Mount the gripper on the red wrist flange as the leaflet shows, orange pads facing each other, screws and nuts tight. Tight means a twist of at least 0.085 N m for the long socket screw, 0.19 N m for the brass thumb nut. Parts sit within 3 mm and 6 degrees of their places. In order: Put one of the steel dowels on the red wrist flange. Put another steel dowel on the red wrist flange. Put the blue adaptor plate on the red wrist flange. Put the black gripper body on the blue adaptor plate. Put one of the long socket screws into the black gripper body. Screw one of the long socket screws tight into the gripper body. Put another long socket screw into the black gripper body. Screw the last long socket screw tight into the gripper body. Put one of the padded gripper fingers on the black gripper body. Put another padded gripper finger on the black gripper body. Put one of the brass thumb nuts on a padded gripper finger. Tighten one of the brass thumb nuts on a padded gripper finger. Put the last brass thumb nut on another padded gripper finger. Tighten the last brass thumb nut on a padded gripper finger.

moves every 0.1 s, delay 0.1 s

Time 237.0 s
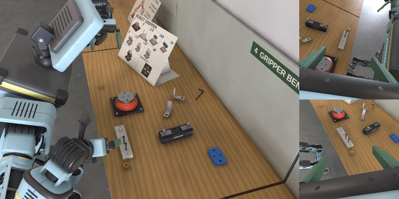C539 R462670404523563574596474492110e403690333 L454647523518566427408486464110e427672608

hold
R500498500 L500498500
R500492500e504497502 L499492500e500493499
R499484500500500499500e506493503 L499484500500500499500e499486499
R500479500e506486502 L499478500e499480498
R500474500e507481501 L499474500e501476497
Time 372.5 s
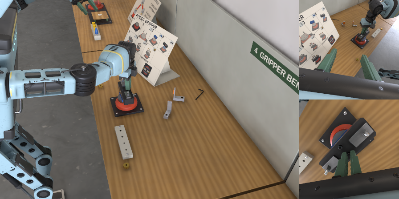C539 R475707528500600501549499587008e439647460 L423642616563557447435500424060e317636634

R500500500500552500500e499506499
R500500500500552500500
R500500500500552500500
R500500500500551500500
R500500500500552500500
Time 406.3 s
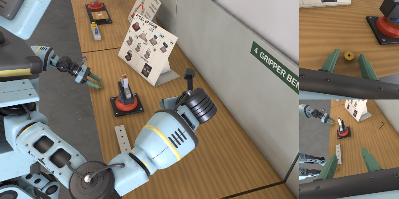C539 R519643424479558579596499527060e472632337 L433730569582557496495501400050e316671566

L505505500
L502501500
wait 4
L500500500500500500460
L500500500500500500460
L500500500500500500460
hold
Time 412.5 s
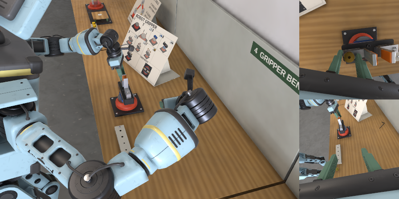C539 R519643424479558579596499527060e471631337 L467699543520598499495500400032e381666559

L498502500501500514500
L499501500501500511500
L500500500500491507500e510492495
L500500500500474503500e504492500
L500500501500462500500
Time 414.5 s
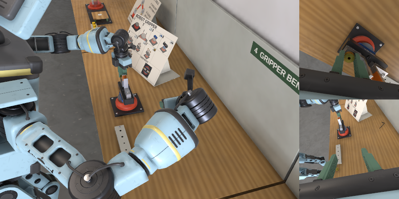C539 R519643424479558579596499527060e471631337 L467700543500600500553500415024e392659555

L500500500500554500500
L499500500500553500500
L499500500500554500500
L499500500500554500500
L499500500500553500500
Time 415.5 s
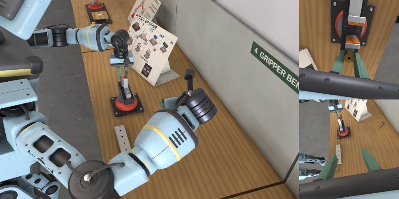C539 R519643424479558579596499527060e471631337 L467700543500600500400500492024e391651558

L499501500500554500500
L499501500500553500500
L500501500500553500500
L500501500500554500500
L500501500500554500500
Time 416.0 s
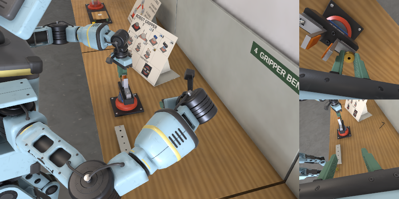C539 R519643424479558579596499527060e471631337 L467700543500600500441500581023e391648559

L500501500500554500500
L499501500500542500500
L500501500500520500500
hold
hold
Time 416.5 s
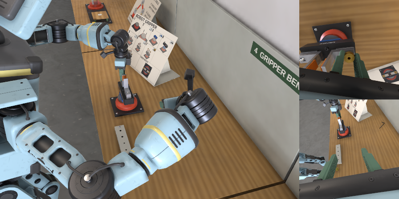C539 R519643424479558579596499527060e471631337 L467700543500600501506499600023e391646560

hold
L500501500499500500510
L500501500499500500509
hold
hold
L500499500500487500500
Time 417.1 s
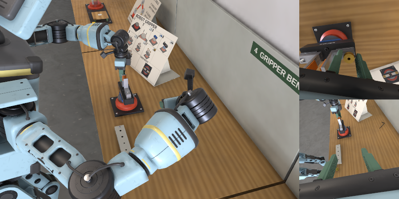C539 R519643424479558579596499527060e471631337 L467700544500600500506500600032e391646560

L500499500500465500500
L500500500500450500500e500507498
L500500500501447501500
L500501500500445501500
L500500500500445500500
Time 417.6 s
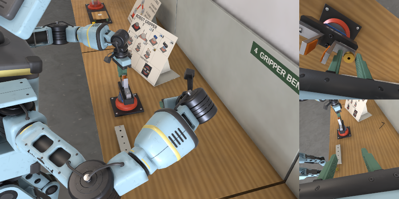C539 R519643424479558579596499527060e471631337 L467700543500600500428500569032e391648559

L500500500500446500500
L500500500500446500500
L500500500500445500500
L500500500500445500500
L500500500500446500500
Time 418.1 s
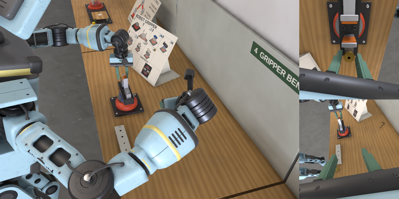C539 R519643424479558579596499527060e471631337 L467700544500600500401500483032e391650558

L500500500500446500500
L500500499500446500500e501509497
L500500499500445500500
L500500500500445501500
L501499501500445500500
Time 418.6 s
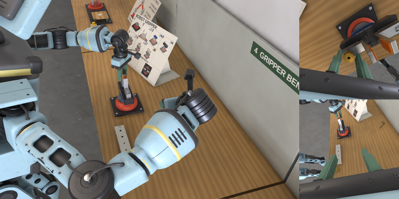C539 R519643424479558579596499527060e471631337 L466700543500600500465500406032e391654557

L500500500500446500500
L499501500500446501500
L500500500500446501500
L501500500500446500500
L500500500501445500500e501511494
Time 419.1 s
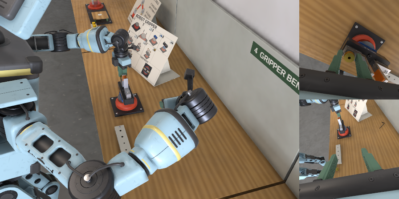C539 R519643424479558579596499527060e471631337 L467700544500600499570500429032e392658555

L500500500500445500500
L500500500500446500500
L500500500500446500500
L500500500500446500500
L501500500500446500500
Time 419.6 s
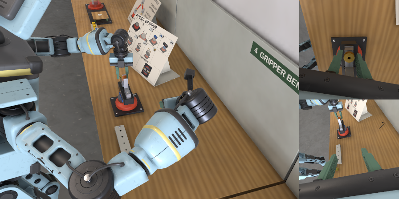C539 R519643424479558579596499527060e471631337 L467700543500600500599500515032e392663553

L500500500500445501500
L500500500500445501500
L500500500500458500500
L500500500500480500500
hold
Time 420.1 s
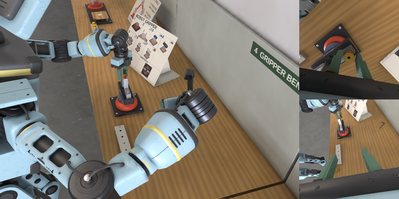C539 R519643424479558579596499527060e471631337 L467700543500600500550500586032e393667549

hold
L500500500500500500468
hold
hold
hold
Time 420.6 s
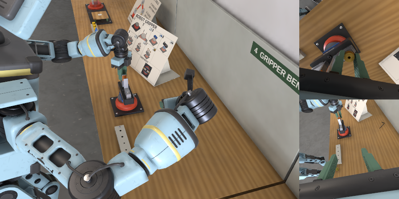C539 R519643424479558579596499527060e471631337 L467700543500600500549500587024e393667549

L500500501500513500500
L500500500500535500500e498490509
L500501500500550500500e496479516
L500501500500554500500
L500501501500555500500
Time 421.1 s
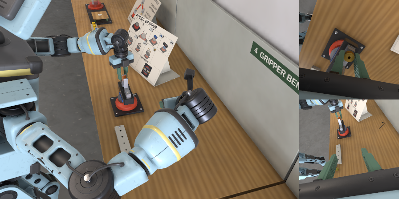C539 R519642424479558579596499527060e471631337 L467700543500600500588501548024e392662553

L500501501500554500500
L500501501500554500500
L500501500500555500500
L500501500500554499500
L500501500500555500500
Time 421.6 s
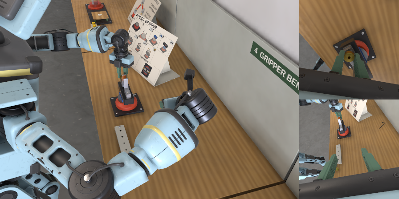C539 R519643424479558579596499527060e471631337 L467700543499600500586501449024e392657556

L500501500500555500500
L500501500500554500500
L500501500500554500500
L500501500499555500500
L500501500500555500500
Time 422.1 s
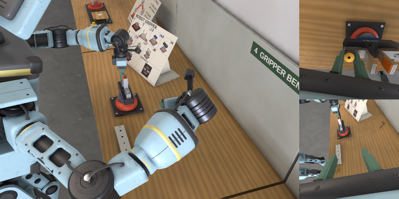C539 R519643424479558579596499527060e471631337 L467700543499600500489500401024e392652558

L500502500500555500500
L500502500499555500500
L500502500499555500500
L500502500500554500500
L500502500500555500500
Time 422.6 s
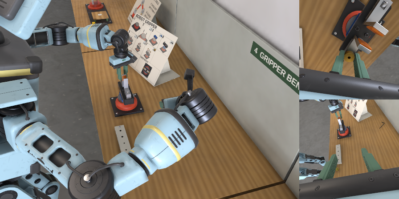C539 R519643424479558579596499527060e471631337 L467700544500600501409500460024e391648559

L499502500500554500500
L499502500500554500500
L499502500500554500500
L499502500500555500500
L499502500500555500500
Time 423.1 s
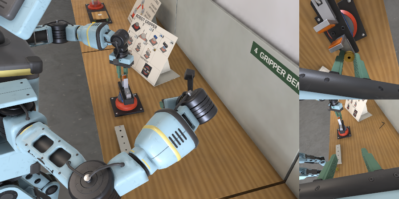C539 R519643424479558579596499527060e471631337 L467700544500600500413500549024e391646559

L499502500500554500500
L499502500500555500500
L499502500500555501500
L499502500500542501500
L499502500500520500500
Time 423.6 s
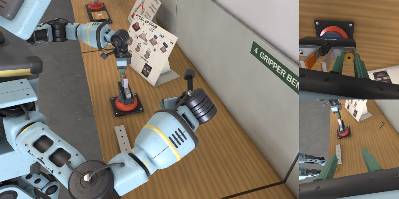C539 R519643424479558579596499527060e471631337 L467700543500600500501500600024e392644560

hold
hold
L499502500500500501510
L499502500500500501509
hold
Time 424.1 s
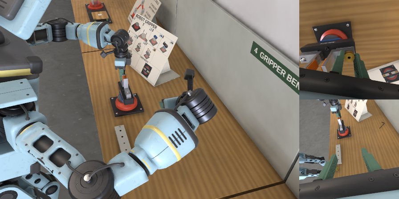C539 R519643424479558579596499527060e471631337 L467700543500600500507500600031e392644560

L500500500500499500500
L500499500500495500500
L500499500500477500500
L500500500500456500500
L500501500500447500500
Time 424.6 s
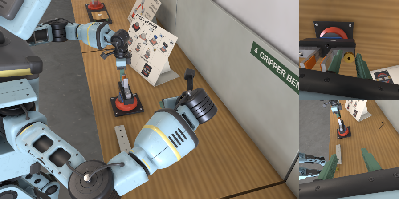C539 R519643424479558579596499527060e471631337 L467700543500600500482500598033e391644560

L500500500500446500500
L500500500500445500500e500507499
L500500500500446500500
L500500500500446500500
L500500500500446500500
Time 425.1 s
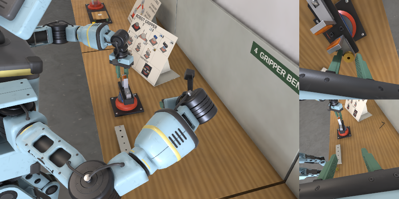C539 R519643424479558579596499527060e471631337 L467700544500600500406500534033e391647559

L500501499500446500500
L501500500500445500500
L501499500500445500500
L500500500500446501500
L499501500500446501500
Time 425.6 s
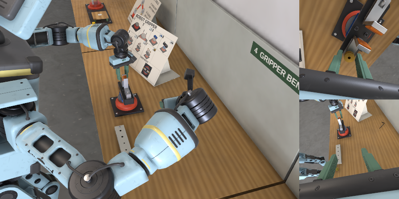C539 R519643424479558579596499527060e471631337 L467700543499600500430500428033e392650559

L500500500500446500500
L500500500500446500500
L500500500500446500500
L500500500501445500500e500509496
L501500500501445500500
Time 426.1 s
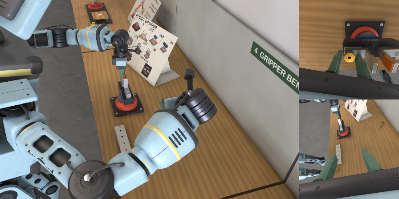C539 R519643424479558579596499527060e471631337 L467700544500600500516500401033e391652558

L500500500500446500500
L500501500500446500500
L500500500500446500500
L500500500500446500500
L500499500500445500500
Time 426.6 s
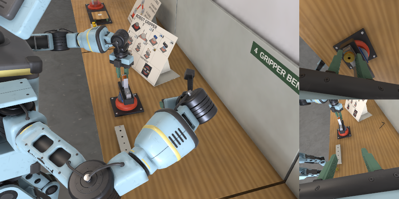C539 R519643424479558579596499527060e471631337 L467700544500600500593500464033e391656556

L501500500500445500500
L501500500500445500500
L500500500500446500500
L499500500499446500500
L500500500499450500500
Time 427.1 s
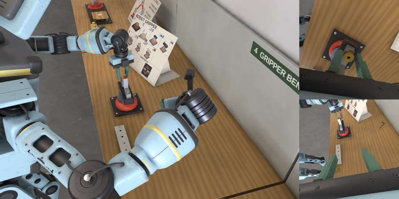C539 R519643424479558579596499527060e471631337 L467700543500600500578500562033e392660554

L500500500500469501500
L500501500500489501500
hold
L500500500500500500468
hold
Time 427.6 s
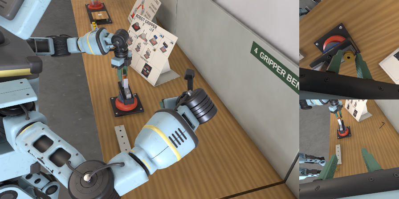C539 R519643424479558579596499527060e471631337 L467700544500600500549500587032e392662552

hold
hold
L501500501500504499500
L501500501500524499500
L501500501501544500500
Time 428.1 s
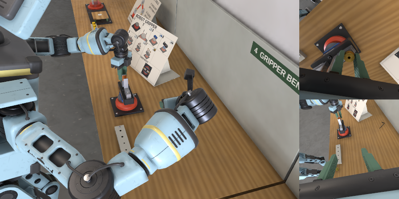C539 R519643424479558579596499527060e471631337 L467700543500600499562501579024e392662553

L500500501501553500500
L500500501500555499500
L500500501500555499500
L500500501500555500500
L500500501500555500500
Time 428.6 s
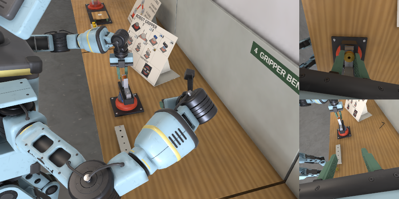C539 R519643424479558579596499527060e471631337 L467700543499600499600501499024e392658555

L500500501500554499500
L500500500500555499500
L500500500500555499500
L500500500500556499500e500497502
L500500500500554499500
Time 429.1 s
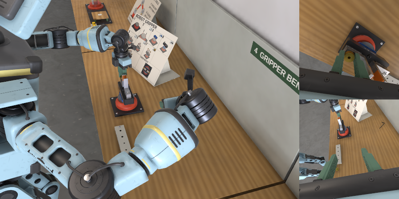C539 R519643424479558579596499527060e471631337 L467700543499600500549500413024e392653557

L500500500500555500500
L500500500500555500500
L500501500500554500500
L500501500500555500500
L500501500500555500500
